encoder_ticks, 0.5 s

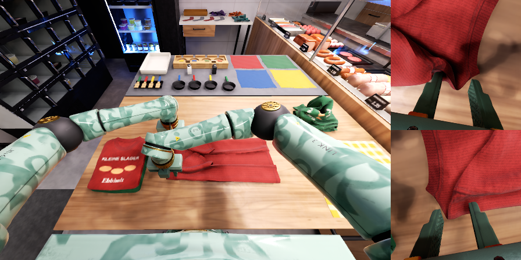R joints 82 -6 -104 92 -134 93 73, 334 102 839, 0 0 -100, 0 -100 0, 35. L joints 74 24 -86 86 101 -100 -86, 494 102 832, -1 -1 -100, -1 100 -1, 35. Torso joints 322. Base. Head 0 52. Camera 148 0 1351, 62 0 -78, 0 -100 0
2987,1977,859,3091,528,3107,2884,35,2893,2324,1070,3029,3193,911,1070,35,322,0,0,2048,2049,2635

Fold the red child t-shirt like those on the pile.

3067,1999,890,3159,586,3137,2784,35,2955,2353,1068,3085,3267,869,1221,35,322,0,0,2048,2051,2635
